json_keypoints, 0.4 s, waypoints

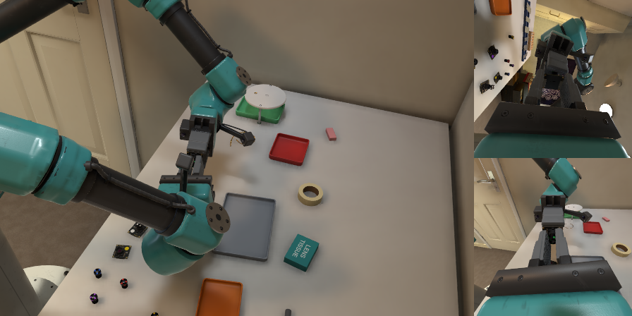R 657 -47 179, 0 100 0, 99 0 12, 13. L 657 -8 175, 0 -100 0, 6 0 100, 31. Camera 789 -651 765, -6 74 -67, 99 10 3
{"right": {"points": [657.8, -167.3, 179.3, 641.2, -47.3, 177.0, 673.6, -47.2, 181.0]}, "left": {"points": [657.4, 111.6, 174.5, 658.8, -8.4, 200.1, 655.7, -8.5, 149.3]}}

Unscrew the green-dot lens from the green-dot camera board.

{"right": {"points": [657.6, -167.1, 179.4, 651.6, -47.1, 170.9, 662.7, -47.1, 187.6]}, "left": {"points": [654.4, 111.9, 176.8, 662.0, -8.2, 182.4, 646.1, -8.1, 170.3]}}
